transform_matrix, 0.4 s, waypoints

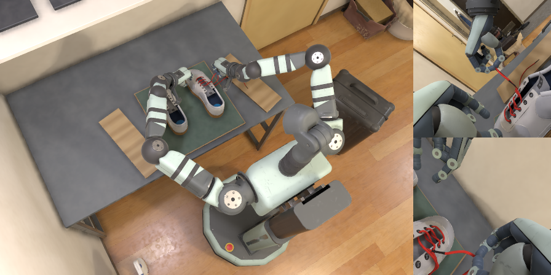R 579 -72 916, 19 4 -98, 97 12 19, 0, tips 15 34 91, 16 44 92, 5 37 53, -8 36 47. L 597 62 927, 5 -29 -96, -27 92 -29, 9, tips 13 -24 104, 13 -55 105, 5 -37 63, -8 -34 56. Base. Camera -35 455 2260, 26 -23 -94, -52 -85 6
right matrix: -0.124 0.974 0.189 0.579 0.992 0.120 0.036 -0.072 0.012 0.192 -0.981 0.916; gripper: 0.000; thumb: 0.015 0.034 0.091; index: 0.016 0.044 0.092; middle: 0.005 0.037 0.053; ring: -0.008 0.036 0.047
left matrix: -0.961 -0.271 0.052 0.597 -0.274 0.916 -0.292 0.062 0.031 -0.295 -0.955 0.927; gripper: 0.009; thumb: 0.013 -0.024 0.104; index: 0.013 -0.055 0.105; middle: 0.005 -0.037 0.063; ring: -0.008 -0.034 0.056
base: 0.000 0.000 0.000

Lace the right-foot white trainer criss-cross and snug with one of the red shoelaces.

right matrix: 0.039 0.976 0.213 0.573 0.996 -0.021 -0.083 -0.072 -0.076 0.216 -0.973 0.916; thumb: 0.016 0.042 0.086; index: 0.017 0.037 0.088; ring: -0.008 0.035 0.048
left matrix: -0.961 -0.271 0.052 0.597 -0.274 0.916 -0.292 0.063 0.031 -0.295 -0.955 0.927; thumb: 0.013 -0.023 0.104; index: 0.013 -0.056 0.105; middle: 0.005 -0.037 0.062; ring: -0.008 -0.034 0.055
